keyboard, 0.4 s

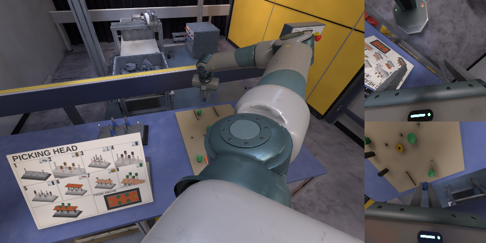R 131 595 781, 10 96 26, -94 0 34, 17. L -467 354 -15, 0 100 0, -46 0 -89, 128. Base. Head -62 45. Camera 721, 0 70 71, 100 0 0

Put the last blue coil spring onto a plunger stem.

R> a86 r14 s41 q9 x17
